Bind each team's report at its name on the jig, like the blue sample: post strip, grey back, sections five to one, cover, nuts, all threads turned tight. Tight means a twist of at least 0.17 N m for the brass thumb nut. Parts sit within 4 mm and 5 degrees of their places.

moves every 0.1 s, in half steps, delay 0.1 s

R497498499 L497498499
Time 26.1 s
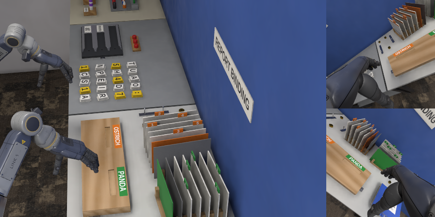C535 R433760535500600500596500527096t515488623i521606624m504606625r487607622l472604602e384752467 L396759656500600500404500473096t515512623i521394624m504394625r487393622l472396602e314758669

Lm500502500
Li498500500m500519499r500511501l500502501
Li496500500m500544485r500542494l502524507
Li495500500m501556462r502564467l506554496
Lm502543456r503553448l507562468
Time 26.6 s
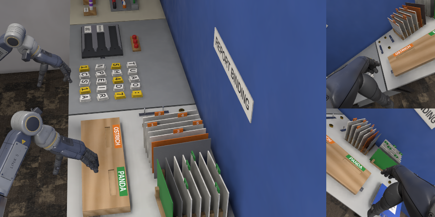C535 R433760535500600500596500527096t515488623i521606624m504606625r487607622l472604602e384752467 L396758656500600500404500473087t515512623i518395624m504426618r487420621l473409608e314758669

Li498500500m502519467r502525453l504540454
Ll502513464
Lm501502493r500500492
Lm500500496
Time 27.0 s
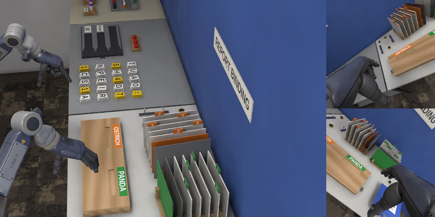C535 R433760535500600500596500527096t515488623i521606624m504606625r487607622l472604602e384752467 L396758656500600500404500473072t515512623i516395624m506456578r490460569l478461564e314758669

R499494498 L499494498m500500497r500500498l501500498
R499480498e501482502 L499480498e502482499
R497464499e500464500 L497464499l500500498e502464499
R497456499e500456500 L497454499l500500498e500456500
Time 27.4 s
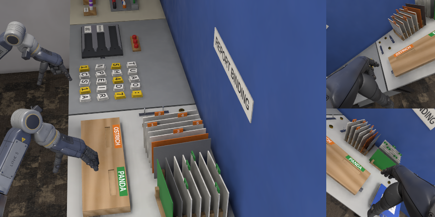C535 R433757535500600500596500527096t515488623i521606624m504606625r487607622l472604602e385750467 L396755656500600500404500473072t515512623i516395624m506456575r490460566l479461562e315756669

R496458497e500460500 L496458497e500460500
R497468499e498468501 L497470499l500500498e499468498
L497486499
hold
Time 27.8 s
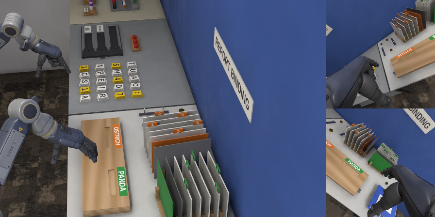C535 R433749535500600500596500527096t515488623i521606624m504606625r487607622l472604602e384741467 L396748656500600500404500473072t515512623i516395624m506456575r490460566l478461560e314747669

hold
hold
hold
hold
B505502495
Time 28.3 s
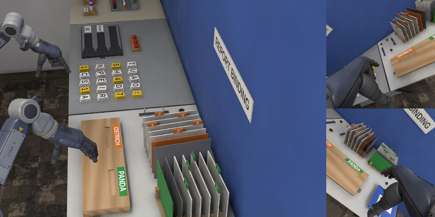C535 R433750536500600500596500527096t515488623i521606624m504606625r487607622l472604602e384741467 L396748656500600500404500473072t515512623i516395624m506456575r490460566l478461559e314747669

B514506487
L503502501 B524511477
B533515469
B541518462
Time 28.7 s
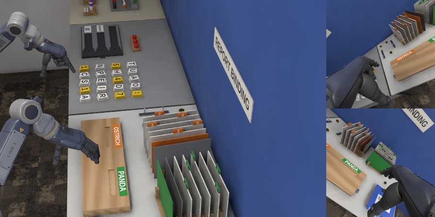C535 R436749533500600500597500524096t515488623i521606624m504606625r487607622l472604602e386741467 L403747655500600500403500476072t515512623i516395624m506456575r490460566l478461559e324747672

B546520457
B550521453
B552521450
B552521450
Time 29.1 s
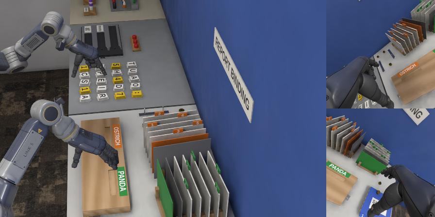C535 R451750529500600500599500511096t515488623i521606624m504606625r487607622l472604602e392741469 L434748654500600500401500489072t515512623i516395624m506456575r490460566l478461559e356747680

B550521453
B546519457
B541517461
B533514468
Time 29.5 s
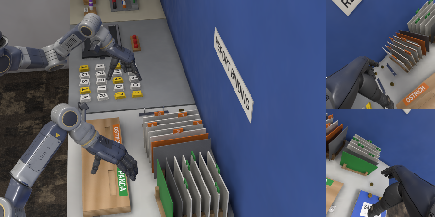C535 R466750520500600500600500496096t515488623i521606624m504606625r487607622l472604602e398741469 L468748646500600500400500504072t515512623i516395624m506456575r490460566l478461559e394747683

B524511477
B514507486
B506503494
hold
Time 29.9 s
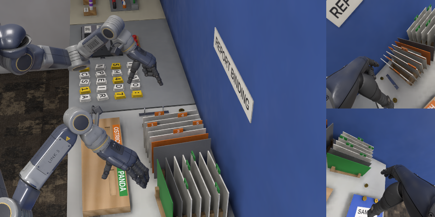C535 R473750514500600500599500489096t515488623i521606624m504606625r487607622l472604602e401741468 L484748640499600500401499511072t515512623i516395624m506456575r490460566l478461559e413747682

hold
hold
hold
hold
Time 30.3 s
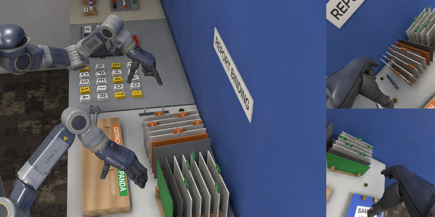C535 R472749514500600500599500489096t515488623i521606624m504606625r487607622l472604602e401741468 L483748639500600500401500511072t515512623i516395624m506456575r490460566l478461559e413747682

hold
hold
hold
hold
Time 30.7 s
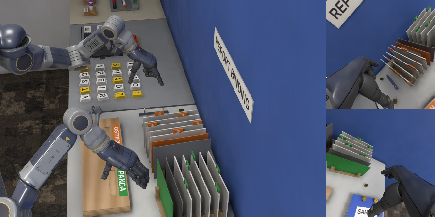C535 R473750514500600500599500489096t515488623i521606624m504606625r487607622l472604602e402741468 L484748639500600500401500511072t515512623i516395624m506456575r490460566l478461559e414747682

L499512512501490497500t500495501i500504501
L500528527500478496500t500488501i500511501
L502544541499466494500i500512501
L507556550500456491500t500489499i499514495
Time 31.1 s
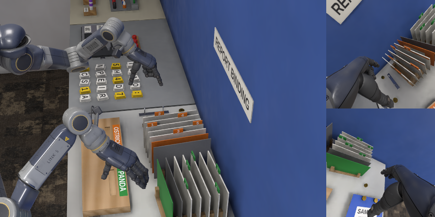C535 R473749514500600500599500489096t515488623i521606624m504606625r487607622l472604602e402741468 L484751642501600500400501503064t515507624i516400625m506456575r490460566l478461559e411750682

L511562555498450492500t500489494i499513488
L516562557499446494500t500487486i500514483e477534489
L516562557497444495500t500488484i501511487e485528487
L516562557497446495500t501490488i502510494
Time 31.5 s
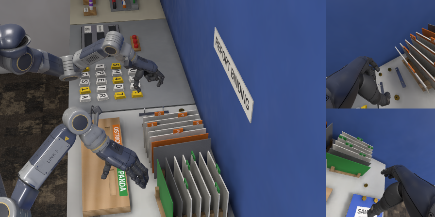C535 R473749514500600500599500489096t515488623i521606624m504606625r487607622l472604602e402741468 L487764654507600501406506467039t515491619i515419614m506456575r490460566l478461559e404759681

L513560558496446497500t501488494i501510499
L510558557497446499500t501490498i501505500
L508558558496446500500t501496499i501504500
L506560557496444500500e512506483
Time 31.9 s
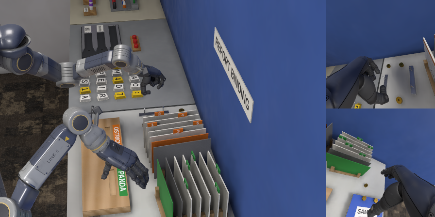C535 R473749514500600500599500489096t515488623i521606624m504606625r487607622l472604602e402741468 L491778667508600501427507432019t517477607i517431608m506456575r490460566l478461559e403764677

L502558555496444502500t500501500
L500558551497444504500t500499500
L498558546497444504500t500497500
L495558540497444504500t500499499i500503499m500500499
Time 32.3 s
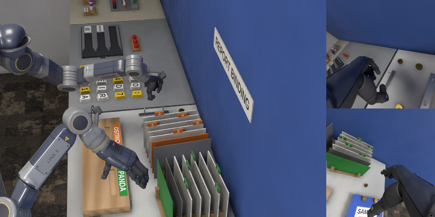C535 R473749514500600500599500489096t515488623i521606624m504606625r487607622l472604602e402741468 L492791679506600500462503408017t517477607i518432608m506456575r490460566l478461559e406766673

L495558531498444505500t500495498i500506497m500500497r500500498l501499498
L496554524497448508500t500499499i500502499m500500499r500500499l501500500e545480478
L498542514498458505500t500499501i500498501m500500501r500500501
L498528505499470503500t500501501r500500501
